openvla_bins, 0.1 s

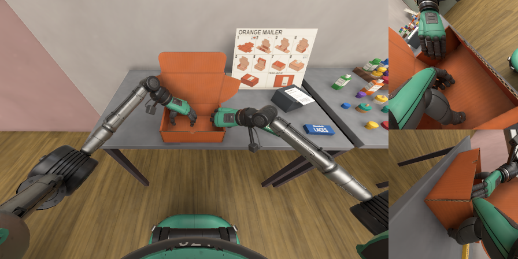R 117 -29 593, 4 0 100, -100 -4 4, 6, tips 11 37 124, 21 58 125, 4 59 125, -12 59 121, -27 59 109. L -53 -28 601, 0 60 80, -100 -1 1, 67, tips 14 -6 125, 21 -88 125, 4 -88 125, -13 -88 122, -27 -91 109. Base. Head 0 43. Camera 1255, 0 -61 -79

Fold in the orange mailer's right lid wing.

128 127 127 128 128 128 24 128 127 128 128 128 128 128 128 128 129 129 128 128 129 128 128 128 128 128 128 128 181 128 128 128 128 128 129 128 128 128 128 128 128 128 128 128 128 128 128 128 128
